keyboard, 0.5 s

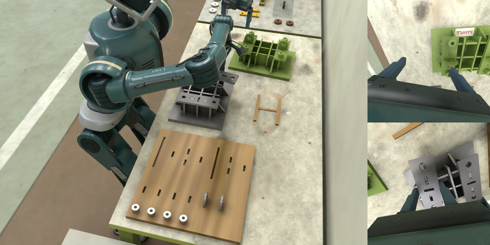R 139 893 1153, 1 100 0, -42 0 -91, 52. L 227 856 1466, 0 100 1, 81 1 -58, 110. Base. Camera 1875, 0 71 70, 100 0 0

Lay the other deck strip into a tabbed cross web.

R> a34 f20 w39 q9 x10
